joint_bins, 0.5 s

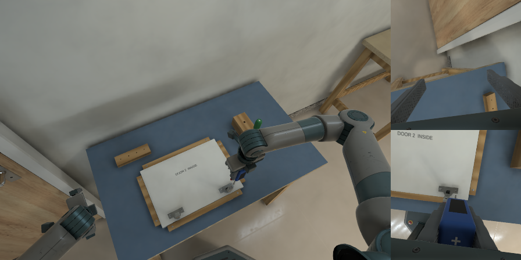R joints 68 37 -84 126 -109 94 81, 457 -134 186, 0 0 -100, 12 -99 0, 42. L joints 46 75 -70 128 -142 75 -22, 514 458 174, 43 21 -88, 88 9 46, 128. Torso joints 869. Base. Camera 187 144 1086, 49 -17 -85, -32 -95 1

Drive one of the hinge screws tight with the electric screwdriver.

123 127 125 120 121 124 122 63 128 128 128 128 128 128 128 255 128 128 128 128
